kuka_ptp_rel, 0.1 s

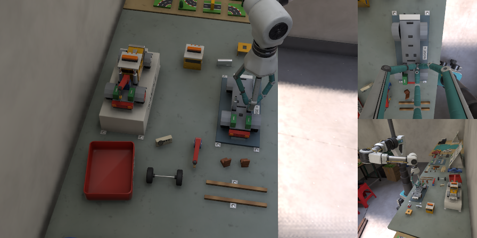R joints 98 61 -111 105 -91 75 59, 468 -265 79, 0 0 -100, -97 26 0, 7, tips 0 -10 199, 8 5 199, -9 5 199. Torso joints 365. Camera 372 553 1016, 22 -58 -79, -92 -39 3

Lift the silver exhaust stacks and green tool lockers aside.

PTP_REL {A1 0.23, A2 0.15, A3 0.21, A4 0.17, A5 0.16, A6 0.39, A7 -0.01}
GRIP(0.0)
